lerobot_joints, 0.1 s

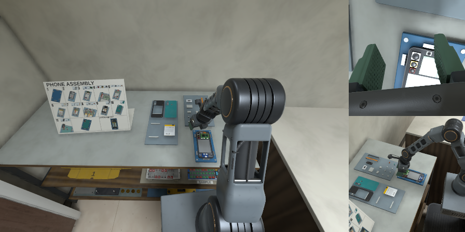R joints 6 26 117 24 22 -41, 514 -21 70, 30 12 -95, 23 -97 -5, 63. Torso joints 513. Base. Head -6 47. Camera 19 158 691, 68 -7 -73, -11 -99 0
{"j1.pos": 6.4, "j2.pos": 25.5, "j3.pos": 117.4, "j4.pos": 24.5, "j5.pos": 22.0, "j6.pos": -40.5, "grip.pos": 67, "t1.pos": 513.2, "forward.pos": 0.0, "left.pos": 0.0, "turn_left.pos": 0.0, "pan.pos": -6.1, "tilt.pos": 46.9}

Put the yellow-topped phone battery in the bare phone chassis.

{"j1.pos": 4.1, "j2.pos": 26.4, "j3.pos": 115.3, "j4.pos": 24.5, "j5.pos": 25.7, "j6.pos": -47.0, "grip.pos": 95, "t1.pos": 513.2, "forward.pos": 0.0, "left.pos": 0.0, "turn_left.pos": 0.0, "pan.pos": -6.1, "tilt.pos": 46.9}
